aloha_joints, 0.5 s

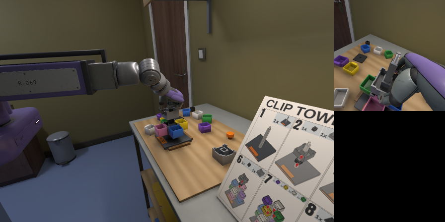R joints 13 88 50 34 -60 -20, 666 -15 159, -5 39 -92, 100 9 -1, 29, tips 15 11 122, 15 79 123, 7 32 70, -8 29 64, -17 31 56. Torso joints 702. Base. Camera 423 -634 395, 32 88 -34, 92 -37 -10
[0.225, 1.527, 0.050, 0.594, -1.053, -0.349, 0.32, 0.015, 0.011, 0.122, 0.015, 0.079, 0.123, 0.007, 0.032, 0.070, -0.008, 0.029, 0.064, -0.017, 0.031, 0.056, 0.702, 0.000, 0.000, 0.000]

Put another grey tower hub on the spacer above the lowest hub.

[0.224, 1.549, 0.050, 0.586, -1.072, -0.334, 0.40, 0.015, 0.005, 0.122, 0.015, 0.086, 0.123, 0.007, 0.032, 0.072, -0.008, 0.029, 0.066, -0.018, 0.031, 0.056, 0.702, 0.000, 0.000, 0.000]
